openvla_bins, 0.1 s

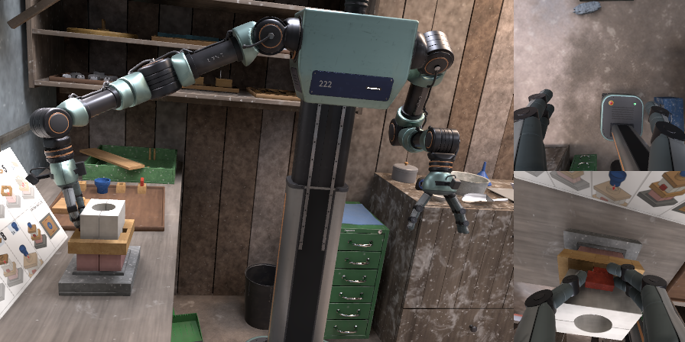R -435 113 1040, 14 95 28, -36 -22 91, 32, tips 0 -26 146, 12 18 146, -12 27 147. L 488 150 1161, -7 100 -4, -99 -7 -9, 126, tips 0 75 145, 12 -74 147, -12 -74 147. Base. Camera 1377, 10 -96 -26

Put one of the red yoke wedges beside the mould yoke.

128 128 128 128 128 128 76 128 126 128 128 130 128 128 129 128 128 128 128 128 128 128 255 128 128 128 128 128 128 128 128 128 128 128 128
